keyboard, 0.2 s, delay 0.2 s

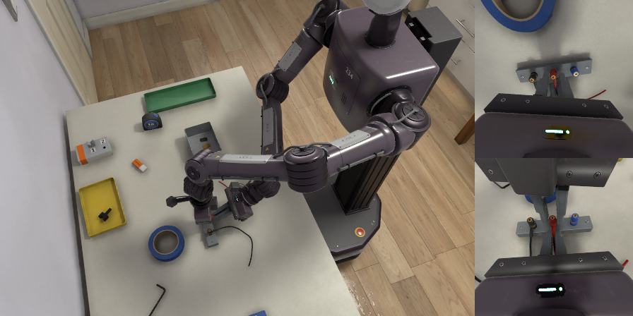R -94 1171 510, -78 57 -26, -31 0 95, 5. L -127 1151 500, 0 100 0, -8 0 100, 20. Base. Camera 1199, -2 85 53, 100 2 0

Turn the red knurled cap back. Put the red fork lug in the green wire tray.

R> x5 L> e12
